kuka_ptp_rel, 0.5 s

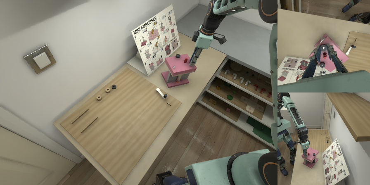R joints -3 46 -16 82 15 54 98, 605 -78 172, 0 0 -100, -90 43 0, 24. Torso joints 431. Base. Camera 68 356 743, 54 -14 -83, -18 -98 4

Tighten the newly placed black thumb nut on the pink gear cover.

PTP_REL {A1 -2.42, A2 0.73, A3 -4.04, A4 -0.09, A5 3.89, A6 0.68, A7 16.19}
GRIP(38.9)
